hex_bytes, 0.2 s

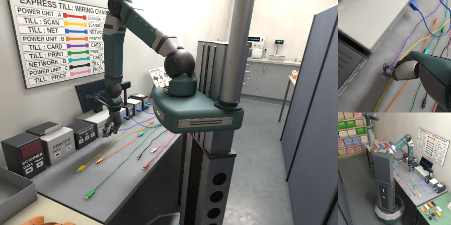R -279 496 927, -31 80 -51, 41 60 69, 0, tips 50 52 113, 20 44 120, 5 37 70. Base. Camera 1343, 2 36 93, 100 -5 0

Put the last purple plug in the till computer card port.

7697E36997FE917950FFF800800800800800800800800800800800800
